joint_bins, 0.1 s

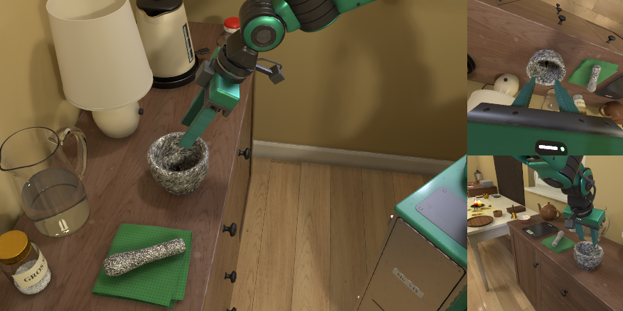R joints -62 22 -8 100 -2 27 2, 661 527 153, 29 41 -86, -81 58 0, 50. Camera 88 830 762, 56 -40 -73, -59 -81 0

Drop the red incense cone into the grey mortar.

128 125 129 123 129 135 128 136
